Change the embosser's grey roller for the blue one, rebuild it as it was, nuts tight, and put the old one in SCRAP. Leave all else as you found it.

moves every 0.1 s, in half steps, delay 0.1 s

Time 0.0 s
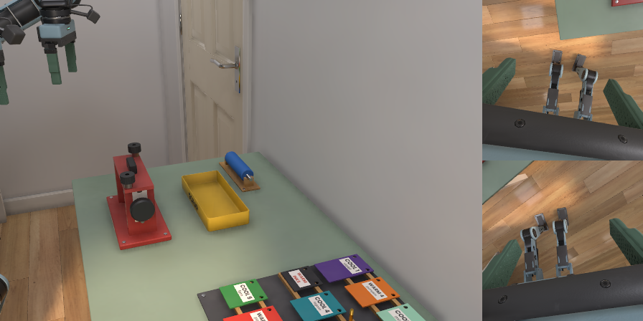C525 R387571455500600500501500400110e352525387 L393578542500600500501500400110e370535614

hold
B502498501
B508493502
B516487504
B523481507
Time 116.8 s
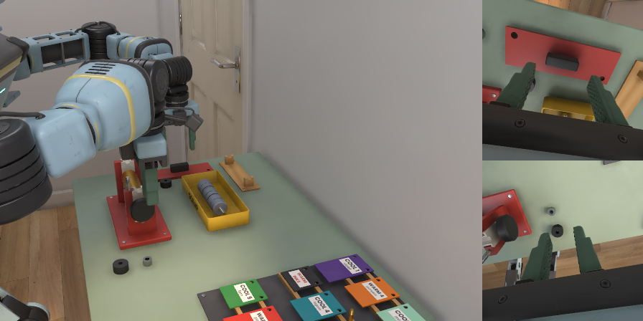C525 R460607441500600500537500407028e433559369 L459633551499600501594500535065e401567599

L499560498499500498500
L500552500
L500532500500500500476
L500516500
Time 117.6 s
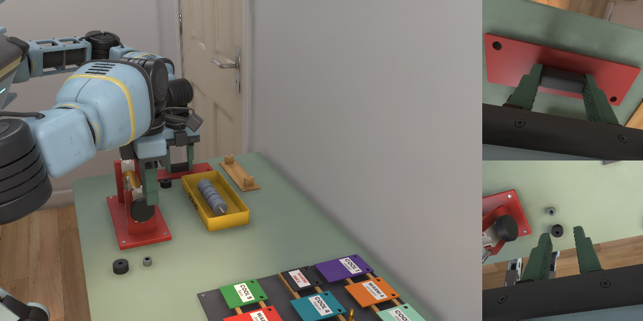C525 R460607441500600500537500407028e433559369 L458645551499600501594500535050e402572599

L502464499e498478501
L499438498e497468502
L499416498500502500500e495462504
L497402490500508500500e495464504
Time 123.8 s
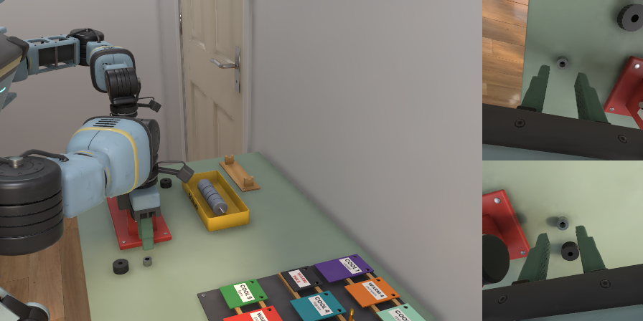C525 R455634447501600500537499407033e436572373 L427636542500600500535500406032e389572608

R500514500 L500514500
R500530500 L500530500
R499546498 L498542501
R500548500 L500546500
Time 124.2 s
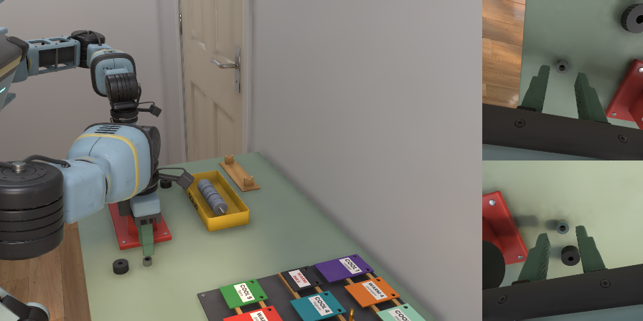C525 R455640447500600500537499407033e436575373 L427641542500600500535500406032e389574607

R499540498 L500538500
R500526500500500500480 L500526500500500500480
R500514500 L498514501
L500504500
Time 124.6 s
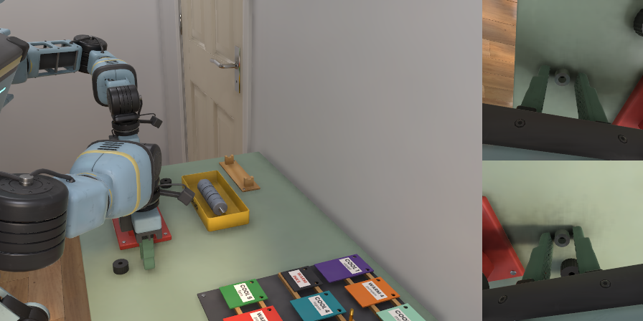C525 R455646447500600499537499407018e436578374 L427647542500600500535500406032e389577607

hold
hold
hold
hold
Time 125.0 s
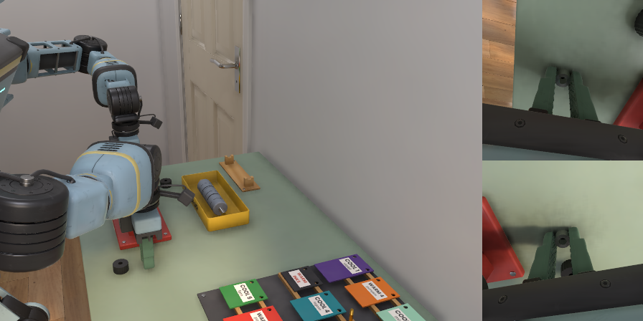C525 R455646447500600499537499407017e436578374 L427647542500600500535500406017e390577607

hold
R500498500 L500498500
R500484500 L500482500
R500464500 L500462500
R500440500 L502436499e500468503
R500420503e503456500 L503416490
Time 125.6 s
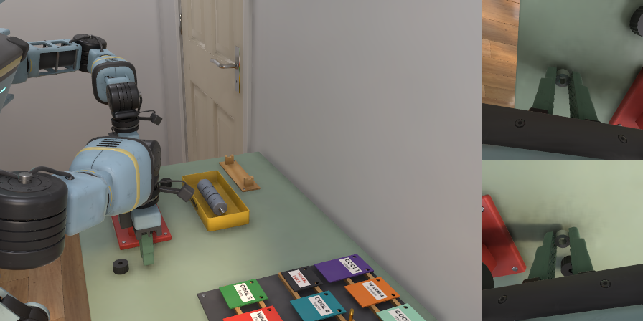C525 R455643447500600500537499407017e436576373 L427643542500600500535500406017e389576607

R494406515e505446506 L512408466
R485398534 L522410439
R475404553 L529414421
R469416565 L531420415
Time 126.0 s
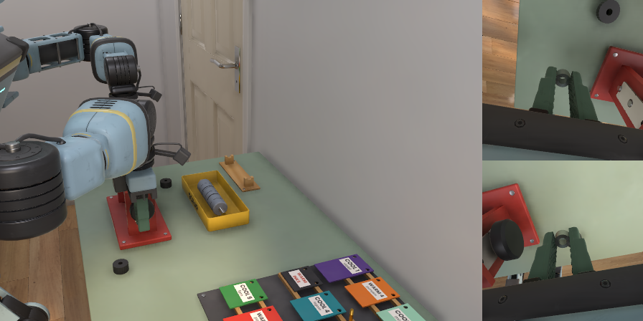C525 R452621452501600500537499407017e438564378 L430622533500600501535500406017e400565600

R467428569 L531426417
R468438564 L528436424
R472458553 L524454438e546466444
R480482540e506480538 L517478452
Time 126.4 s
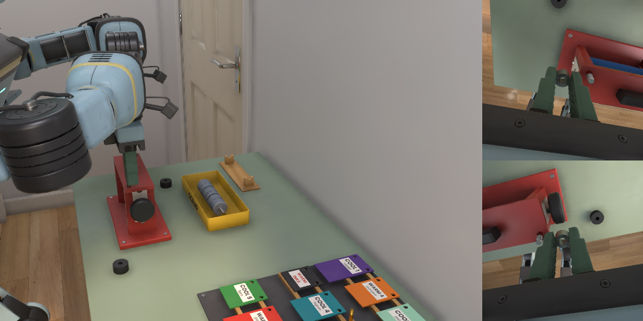C525 R446607465501600499537499407017e440558388 L436609518500600501535501406017e411559589

R488506524 L511504472
R496518511 L506520488
R498518504 L502518496
R500506500
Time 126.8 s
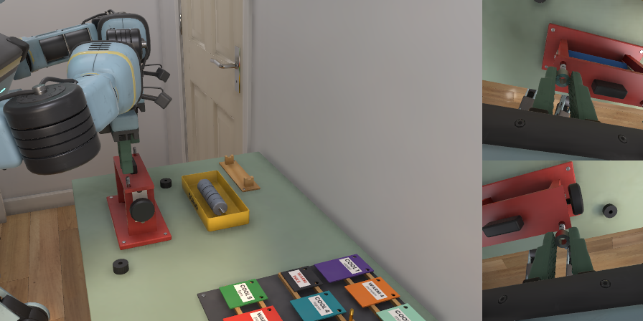C525 R443607470500600499537499407017e441556393 L439608511500600501535501406017e415557583

hold
hold
R502508499 L498508501
R502514499 L498514501
